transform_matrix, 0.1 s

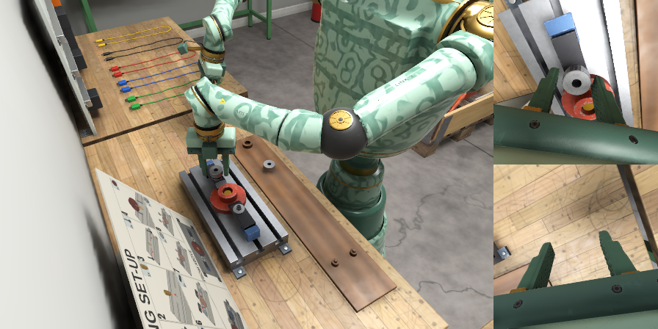R 392 -321 128, 30 -7 -95, -22 -98 0, 59. L 488 -33 95, 0 0 -100, -85 52 0, 43. Base. Camera 694 545 688, -33 -65 -69, -88 48 -3
right matrix: 0.930 -0.220 0.296 0.392 -0.210 -0.976 -0.065 -0.321 0.303 -0.001 -0.953 0.128; gripper: 0.059
left matrix: -0.519 -0.855 0.003 0.488 -0.855 0.519 0.004 -0.033 -0.005 0.000 -1.000 0.095; gripper: 0.043
base: 0.000 0.000 0.000

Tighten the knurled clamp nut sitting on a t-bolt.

right matrix: 0.930 -0.220 0.296 0.392 -0.210 -0.976 -0.066 -0.321 0.303 -0.001 -0.953 0.128
left matrix: -0.518 -0.855 0.000 0.488 -0.855 0.518 0.004 -0.034 -0.003 0.002 -1.000 0.095; gripper: 0.003
